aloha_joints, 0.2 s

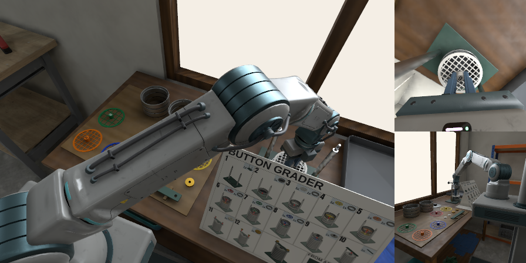R joints 45 65 7 65 -9 50 -73, 552 -428 83, 0 0 -100, 60 -80 0, 17. Torso joints 588. Base. Camera 59 -264 753, 59 21 -78, 35 -94 2
[0.781, 1.139, 0.127, 1.139, -0.152, 0.871, -1.278, 0.15, 0.588, 0.000, 0.000, 0.000]

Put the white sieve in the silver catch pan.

[0.781, 1.154, 0.126, 1.136, -0.153, 0.861, -1.278, 0.01, 0.588, 0.000, 0.000, 0.000]
